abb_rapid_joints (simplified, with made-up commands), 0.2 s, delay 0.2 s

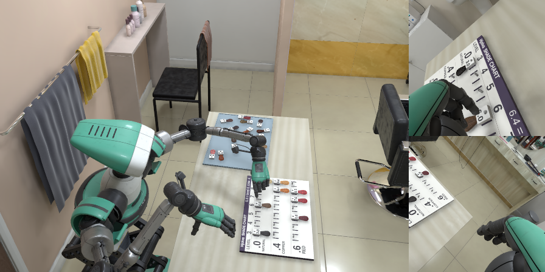R joints 123 55 -62 99 -86 97 -155, 502 -206 1171, 1 1 -100, 92 38 1, 96, tips 15 -12 123, 21 106 124, 4 106 125, -13 107 122, -28 104 102. L joints 87 62 -64 86 111 -76 -56, 568 272 905, 6 0 -100, -25 97 -2, 31, tips 15 -15 124, 15 -78 125, 6 -44 74, -10 -40 65, -22 -39 58. Torso joints 161. Base. Camera 735 -1010 2191, -24 76 -61, 96 28 -2
T_ROB_R: MoveAbsJ [123.2,55.4,-62.1,99.5,-86.2,96.6,-155.0], v10, fine, tool0;
T_ROB_R: g_MoveTo 96.0;
T_ROB_R: Set_thumb [15.0,-12.0,123.1];
T_ROB_R: Set_index [21.1,105.6,124.2];
T_ROB_R: Set_middle [4.0,106.3,125.3];
T_ROB_R: Set_ring [-12.5,106.7,121.6];
T_ROB_R: Set_little [-28.1,104.4,102.2];
T_ROB_L: MoveAbsJ [87.4,62.4,-63.5,86.3,110.5,-76.4,-55.8], v10, fine, tool0;
T_ROB_L: g_MoveTo 30.8;
T_ROB_L: Set_thumb [15.3,-15.1,124.2];
T_ROB_L: Set_index [15.4,-78.2,125.0];
T_ROB_L: Set_middle [6.4,-43.7,73.9];
T_ROB_L: Set_ring [-9.8,-40.4,64.5];
T_ROB_L: Set_little [-21.6,-39.4,57.8];
Set_torso [160.7];
Set_base [0.0,0.0,0.0];

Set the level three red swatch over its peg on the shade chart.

T_ROB_R: Set_thumb [14.9,-12.0,123.1];
T_ROB_L: MoveAbsJ [81.6,80.4,-59.5,95.6,114.7,-71.8,-60.1], v400, fine, tool0;
T_ROB_L: g_MoveTo 29.4;
T_ROB_L: Set_thumb [15.3,-16.2,124.2];
T_ROB_L: Set_index [15.3,-77.1,125.0];
T_ROB_L: Set_middle [6.4,-43.7,74.0];
T_ROB_L: Set_ring [-9.8,-40.2,65.7];
T_ROB_L: Set_little [-20.8,-39.5,59.4];
